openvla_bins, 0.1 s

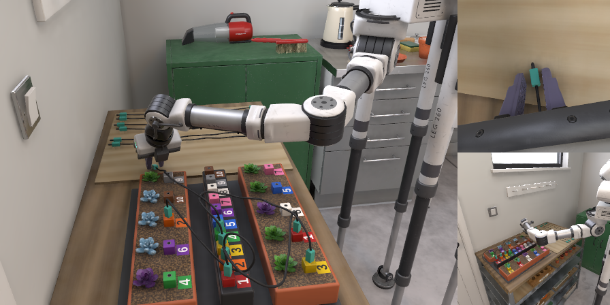R -202 29 1141, -22 54 81, 90 -20 38, 24. Base. Camera 609, -1 -87 -48

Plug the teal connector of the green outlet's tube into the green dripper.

128 128 128 128 128 128 55 128 128 128
